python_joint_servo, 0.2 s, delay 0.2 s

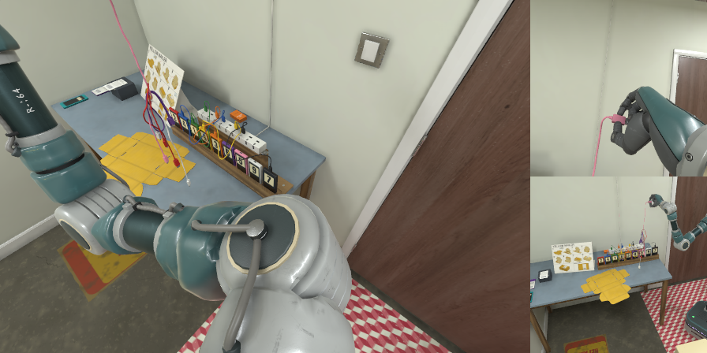R joints 64 12 16 101 -92 -77 44, 418 -545 1543, 4 -88 -48, -53 -42 74, 4, tips 16 33 107, 18 59 109, 6 45 63, -10 43 56, -22 42 51. Torso joints 882. Base. Head -80 49. Camera 69 -81 1601, 11 -65 -75, -98 -18 0
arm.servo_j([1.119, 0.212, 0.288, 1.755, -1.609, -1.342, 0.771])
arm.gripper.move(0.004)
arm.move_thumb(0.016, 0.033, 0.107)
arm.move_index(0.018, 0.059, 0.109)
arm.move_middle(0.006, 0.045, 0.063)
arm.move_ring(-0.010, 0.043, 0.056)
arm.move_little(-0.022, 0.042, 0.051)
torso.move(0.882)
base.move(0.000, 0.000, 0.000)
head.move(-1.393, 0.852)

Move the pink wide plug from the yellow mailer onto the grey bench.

arm.servo_j([0.910, 0.221, 0.143, 2.074, -1.644, -1.523, 0.636])
arm.gripper.move(0.000)
arm.move_thumb(0.019, 0.052, 0.097)
arm.move_index(0.022, 0.039, 0.095)
arm.move_ring(-0.010, 0.043, 0.055)
